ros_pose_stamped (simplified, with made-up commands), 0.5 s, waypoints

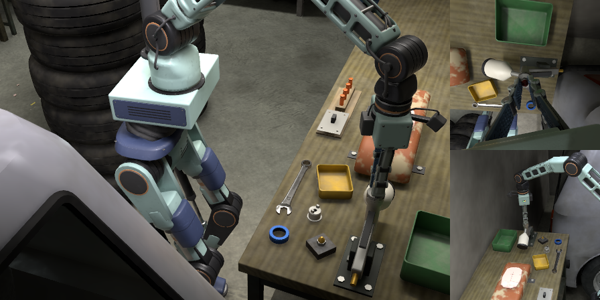R 559 -275 191, 0 0 -100, 18 -98 0, 16. Base. Camera 495 -1119 899, -23 76 -61, 96 26 -4
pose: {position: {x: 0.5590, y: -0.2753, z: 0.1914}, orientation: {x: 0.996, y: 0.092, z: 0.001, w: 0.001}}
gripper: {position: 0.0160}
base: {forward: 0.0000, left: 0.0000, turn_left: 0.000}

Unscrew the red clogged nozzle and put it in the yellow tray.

pose: {position: {x: 0.5592, y: -0.2752, z: 0.1916}, orientation: {x: 0.800, y: 0.599, z: 0.000, w: 0.003}}
gripper: {position: 0.0002}
base: {forward: -0.0001, left: 0.0001, turn_left: 0.000}
